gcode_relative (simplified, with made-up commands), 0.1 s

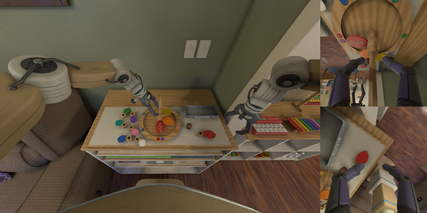R 370 -365 163, 0 0 -100, -86 -52 0, 43, tips 0 -30 146, 0 29 147. L 492 16 151, 1 -50 -87, 100 2 0, 43, tips 0 30 145, 0 -29 146. Base. Head 0 49. Camera 96 -2 634, 66 0 -75, 0 -100 0

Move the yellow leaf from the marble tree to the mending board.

T1 G91 G1 X0.0 Y0.0 Z0.0 A0.0 B0.0 C0.0 S43.3
T2 G91 G1 X-0.6 Y1.0 Z-0.4
